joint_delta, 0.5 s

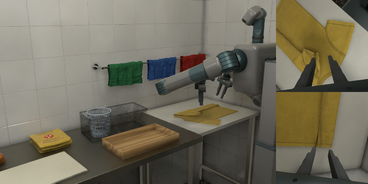R joints 22 21 -2 114 25 -113 -81, 606 -338 106, 34 2 -94, 94 5 34, 40. L joints 62 28 -78 129 58 -93 -31, 470 29 140, 17 -20 -96, -79 55 -26, 40. Torso joints 886. Base. Camera -939 1477 710, 82 -52 -24, -54 -84 -2

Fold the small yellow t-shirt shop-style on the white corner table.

R572471450395489541456500 L499500499500499501500500 T501 B474522456
